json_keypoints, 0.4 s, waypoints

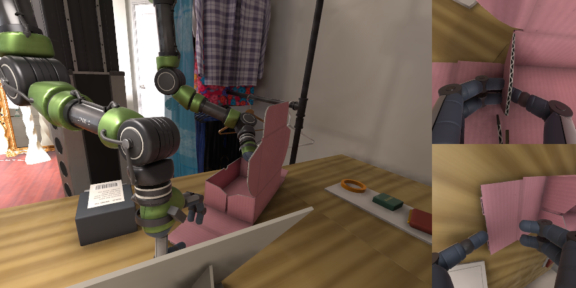R 503 -99 844, 7 57 -82, -14 82 56, 42, tips 0 -31 129, 12 29 131, -12 29 130. L 511 292 817, 66 -4 -75, 2 -100 6, 0, tips 0 8 129, 12 -7 129, -12 -8 129. Base. Camera 755 -370 1174, -55 77 -32, 80 60 4
{"right": {"points": [494.7, -167.3, 942.3, 507.2, -124.4, 826.7, 498.4, -73.4, 861.5], "thumb": [0.0, -30.5, 128.9], "index": [11.5, 28.8, 130.6], "middle": [-11.5, 29.0, 130.5]}, "left": {"points": [431.9, 296.5, 907.3, 511.0, 282.2, 817.6, 510.6, 302.2, 816.3], "thumb": [0.0, 7.7, 128.6], "index": [11.5, -6.8, 129.5], "middle": [-11.5, -7.7, 128.7]}, "base": [0.0, 0.0, 0.000]}

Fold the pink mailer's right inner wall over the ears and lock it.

{"right": {"points": [494.1, -168.2, 935.8, 507.1, -125.7, 820.0, 498.3, -74.4, 854.8], "thumb": [0.0, -30.6, 128.9], "index": [11.5, 29.5, 130.4], "middle": [-11.5, 29.1, 130.4]}, "left": {"points": [431.0, 296.6, 901.9, 510.9, 281.8, 813.1, 510.6, 301.7, 811.7], "thumb": [0.0, -6.1, 118.7], "index": [11.5, 4.4, 121.5], "middle": [-11.5, 1.4, 125.2]}, "base": [0.0, -0.1, 0.000]}
